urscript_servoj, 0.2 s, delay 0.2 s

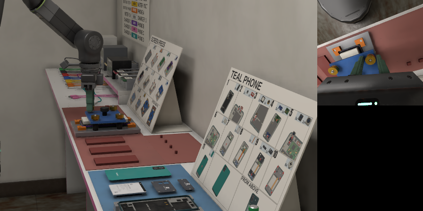R joints -22 31 99 0 49 -143, 476 94 71, 0 0 -100, 27 96 0, 35. Torso joints 354. Base. Camera 207 -1673 498, 27 93 -23, 96 -28 1
servoj([-0.3770, 0.5409, 1.7361, -0.0030, 0.8634, -2.4892])
rq_move(174)
set_torso([0.354])
set_base([0.000, 0.000, 0.0000])

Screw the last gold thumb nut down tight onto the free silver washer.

servoj([-0.3796, 0.5395, 1.7371, -0.0039, 0.8633, -2.9083])
rq_move(247)
